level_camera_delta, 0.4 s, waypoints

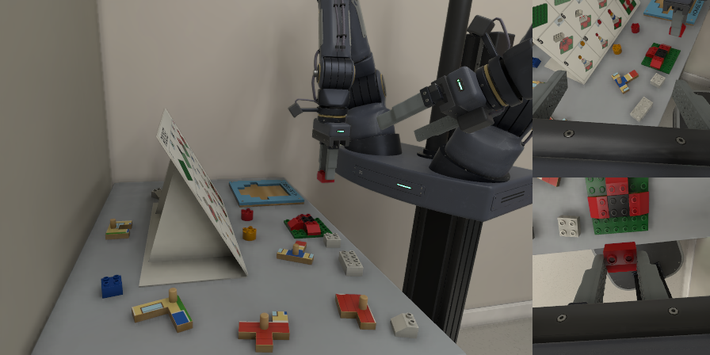R 152 222 835, 0 100 0, -22 0 98, 31. L 226 76 582, -63 53 56, 75 24 62, 110. Base. Camera 367, 1 28 96, 100 -4 0

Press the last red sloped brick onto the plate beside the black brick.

R500580500499501500469 L501501499500500500500 B500500500
